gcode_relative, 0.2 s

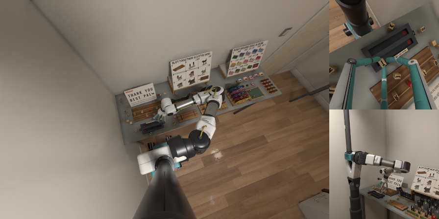R 335 -51 61, -12 34 -93, 87 49 7, 21, tips 0 -19 199, 11 7 197, -16 10 199. Base. Camera 30 -26 1140, 34 -11 -93, -31 -95 0

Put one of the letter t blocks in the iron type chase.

G91 G1 X0.1 Y-2.2 Z-10.1 A0.1 B-3.1 C-0.5 S6.4
